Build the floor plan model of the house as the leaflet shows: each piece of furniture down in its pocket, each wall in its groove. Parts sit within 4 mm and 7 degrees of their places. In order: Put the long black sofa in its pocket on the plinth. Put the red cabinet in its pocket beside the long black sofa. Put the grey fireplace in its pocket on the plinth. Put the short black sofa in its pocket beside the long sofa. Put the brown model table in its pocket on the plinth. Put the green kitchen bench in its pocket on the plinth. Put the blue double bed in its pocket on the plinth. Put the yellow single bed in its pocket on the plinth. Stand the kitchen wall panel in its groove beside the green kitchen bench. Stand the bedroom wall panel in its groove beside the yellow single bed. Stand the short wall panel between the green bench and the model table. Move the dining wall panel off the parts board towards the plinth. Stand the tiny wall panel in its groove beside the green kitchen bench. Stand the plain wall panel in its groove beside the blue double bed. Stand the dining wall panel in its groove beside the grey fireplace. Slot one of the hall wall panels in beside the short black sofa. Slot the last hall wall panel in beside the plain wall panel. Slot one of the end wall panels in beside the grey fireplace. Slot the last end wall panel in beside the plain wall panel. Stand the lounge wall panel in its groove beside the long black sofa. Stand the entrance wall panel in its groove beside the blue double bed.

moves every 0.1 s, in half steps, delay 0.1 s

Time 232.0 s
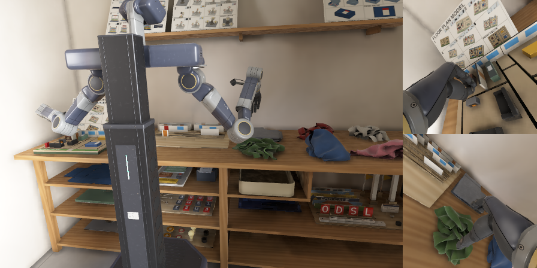C514 R564557585500600500517500598096t515488623i521606624m504606625r487607622l472604602e540563513 L281592646500596527497527404000t515458624i523450626m506449625r490459560l478460555e331559554

L502514499
L500506496
L500504496
L499502494
L500500491e497500490
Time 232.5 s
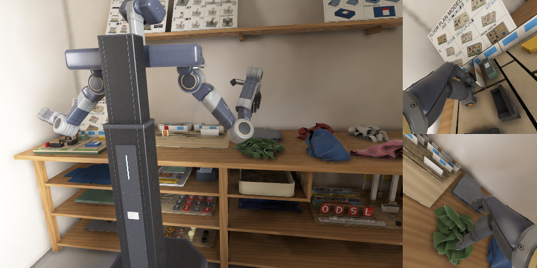C514 R564557585500600500517500598096t515488623i521606624m504606625r487607622l472604602e540563513 L281596646500596527497527404000t515458624i523450626m506449625r490459560l478460555e332560554

L499498489498500501500
L498498492496500502500
L502498504488500502500
L504500512479500502500
L502500517475500504500
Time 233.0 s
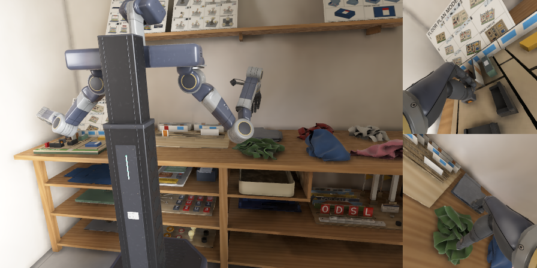C514 R564557585500600500517500598096t515488623i521606624m504606625r487607622l472604602e540563513 L281596646499598521497521402000t515458624i523450626m506449625r490459560l478460555e330557555

L503500519477500503500
L503500514483500502500
L501502506492500502500
L501500502
hold
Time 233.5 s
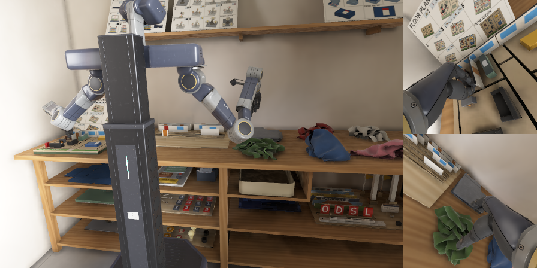C514 R564557585500600500517500598096t515488623i521606624m504606625r487607622l472604602e540563513 L282597649497600505497505400000t515458624i523450626m506449625r490459560l478460555e327553560

hold
hold
L499500498
Li500502499m500501500
L499498498t501500500i500498500m500498500r500500502l500500501
Lt501505500i500495499m500494500r500500503l501501503
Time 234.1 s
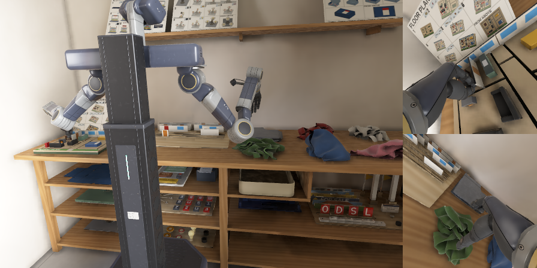C514 R564557585500600500517500598096t515488623i521606624m504606625r487607622l472604602e540563513 L281597649497600505497505400000t515458624i524450625m506449625r490459560l478460555e327553560

Lt500509500i500489501m500491500r500500504l501502503
Li500492500r500500502l501501503
Lt500505501i500494501r500500502l500500502
Li500498500r500500502
Li500499500
